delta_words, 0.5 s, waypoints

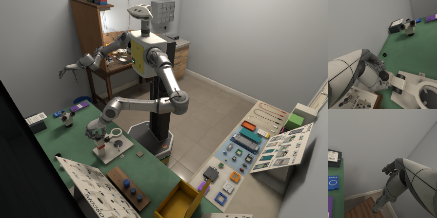R -721 751 1264, -31 94 -16, -94 -32 -10, 104, tips 9 -10 133, 25 112 135, 6 113 135, -11 113 131. L -324 770 686, 1 100 0, 99 -1 10, 35, tips 14 -25 135, 26 -76 135, 7 -76 135, -10 -43 71. Base. Camera 956, 4 62 78, 100 -7 0

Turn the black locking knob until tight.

R right 0t500500500i500500500m500500500r500500500 L left 2 ccw 52 tipleft 1 close 10t501494500i500505500m500506500r500500500 B500500500
